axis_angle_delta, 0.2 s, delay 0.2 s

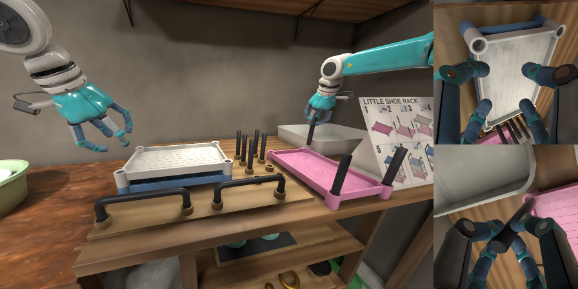R 589 -637 165, 36 -24 -90, -17 93 -31, 13, tips 0 -12 122, 16 0 123, 0 15 123, -11 0 121. L 553 72 180, 43 -26 -87, 76 62 18, 50, tips 0 32 123, 32 0 123, 0 -32 123, -32 0 123. Base. Head -21 20. Camera 164 -34 279, 88 -34 -34, -36 -93 0

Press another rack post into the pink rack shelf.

right position: 0.6 -0.2 -0.4; rotation: 0.87 0.48 -0.05 0.7; gripper: 0.0; thumb: 0.1 1.7 -1.0; index: -3.0 0.1 -2.1; middle: 0.4 -2.9 -2.0; ring: 2.1 0.1 -1.3
left position: 0.0 0.0 0.0; gripper: 5.1; thumb: 0.0 0.1 0.0; index: 0.0 0.0 -0.1; middle: 0.0 0.0 0.0; ring: -0.1 0.0 0.0
base: 0.0 0.0 0.0
head: 0.1 0.0
